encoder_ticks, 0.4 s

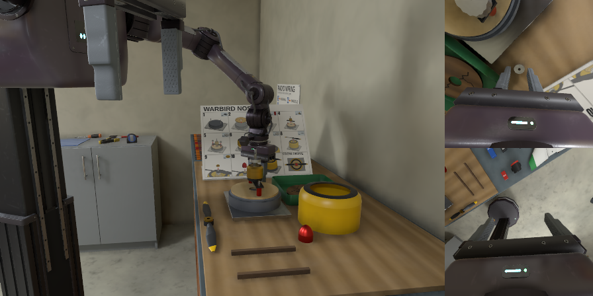R joints -22 134 26 119 -64 32 145, 420 -291 370, 0 0 -100, 0 -100 0, 110. L joints 75 70 -113 90 -53 -5 -4, 401 423 47, 0 0 -100, -91 41 0, 35. Torso joints 903. Base. Camera 592 -578 374, -29 93 -21, 95 30 -1
1794,3574,2339,3403,1314,2416,3701,110,2900,2842,764,3073,1446,1986,1998,35,903,0,0,2048

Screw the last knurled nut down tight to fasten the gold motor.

1794,3574,2339,3403,1314,2416,3701,110,2880,2827,760,3054,1468,1987,1995,35,903,0,0,2048
